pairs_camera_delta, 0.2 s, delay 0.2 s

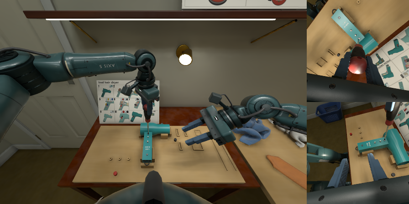R 120 116 357, -77 50 40, 1 -62 79, 42. L -27 34 452, 1 79 61, -55 -51 67, 31. Base. Head 0 38. Camera 1289, 0 -79 -61

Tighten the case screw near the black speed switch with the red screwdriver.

R: position x=+0 y=+0 z=+0 | L: position x=+1 y=-2 z=+1 rotation rx=-0.1 ry=-43.1 rz=-33.0 grip=-31
